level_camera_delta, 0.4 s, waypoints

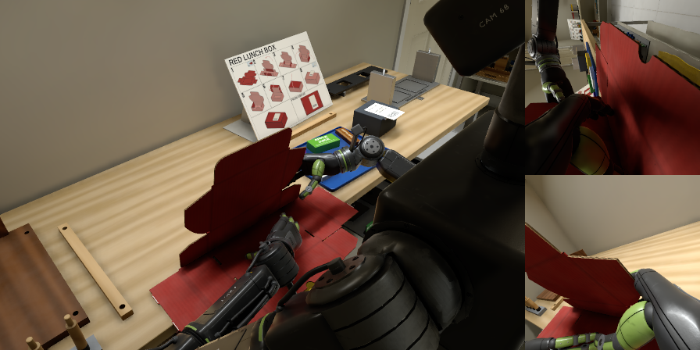R 54 573 753, -61 37 -70, -77 -8 63, 60, tips 14 9 125, 20 84 125, 4 85 125, -13 86 122, -28 87 110. L -1 664 655, -50 60 62, -76 3 -65, 96, tips 16 11 123, 21 -97 126, 4 -106 125, -13 -107 122, -28 -104 102. Base. Camera 1482, -1 58 82, 100 3 0

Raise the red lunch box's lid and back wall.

R528524473519484519498t500500500i500497500m500498500r500499500l499500499 L501512496495500502500t500500500i514498499m500500500r500500500 B500500500
